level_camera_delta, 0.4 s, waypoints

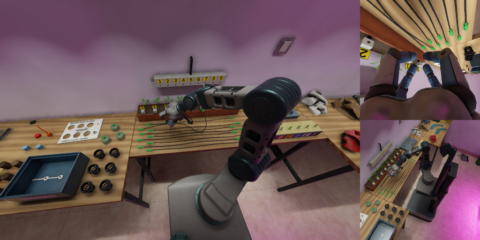R -80 557 489, -53 79 31, -84 -43 -34, 29, tips 0 -24 157, 24 0 157, 0 24 157, -23 0 157. Base. Head -8 50. Camera 726, 0 77 64, 100 0 0

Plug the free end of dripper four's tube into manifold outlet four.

R386516504501448502501t500500501i500500500m500500500r500500500 B500500500
